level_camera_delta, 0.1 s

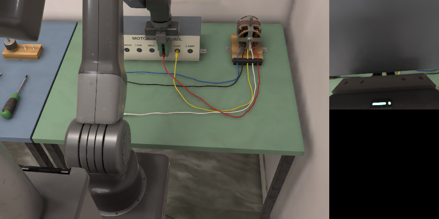R -54 841 946, 0 100 -1, 100 0 -10, 10. Camera 1699, -5 77 63, 100 6 0

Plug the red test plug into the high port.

R500500499500500500518
